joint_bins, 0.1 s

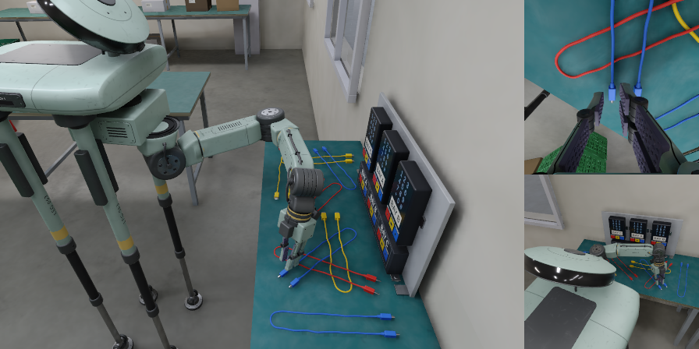R joints -39 94 84 112 -106 -87 56, 629 -178 54, -13 -16 -98, 77 -64 0, 22. Torso joints 620. Base. Camera 673 -767 777, -15 79 -59, 99 17 -2

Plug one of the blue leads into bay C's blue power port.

128 126 130 129 130 129 128 46 128 128 128 128
